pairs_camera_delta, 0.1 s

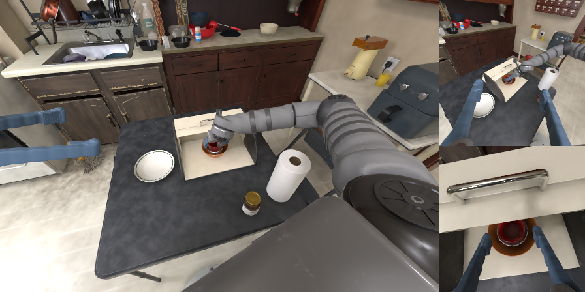R -17 -18 829, -14 20 97, 97 -19 18, 93. L -278 -30 320, 53 -22 82, 79 48 -38, 124. Camera 1426, 0 -67 -74

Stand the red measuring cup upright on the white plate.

R: position x=-7 y=-1 z=+30 grip=-3 | L: position x=+0 y=+0 z=+0
